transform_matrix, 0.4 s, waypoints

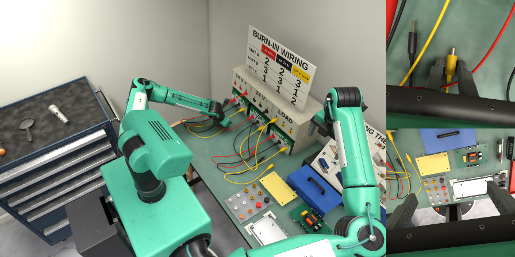R 644 -94 1216, 0 0 -100, 0 -100 0, 110. L 620 456 815, 40 8 -91, 19 -98 0, 22. Base. Camera 1 -417 2004, 29 60 -75, 86 -50 -7
right matrix: 1.000 0.000 -0.002 0.644 0.000 -1.000 -0.002 -0.094 -0.002 0.002 -1.000 1.216; gripper: 0.110
left matrix: 0.894 0.193 0.404 0.620 0.178 -0.981 0.076 0.456 0.411 0.004 -0.912 0.815; gripper: 0.022
base: 0.000 0.000 0.000

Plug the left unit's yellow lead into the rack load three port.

right matrix: 1.000 0.000 -0.001 0.644 0.000 -1.000 -0.001 -0.095 -0.001 0.001 -1.000 1.216
left matrix: 0.899 0.190 0.395 0.620 0.174 -0.982 0.074 0.456 0.402 0.002 -0.916 0.813; gripper: 0.008
base: 0.000 0.000 -0.001
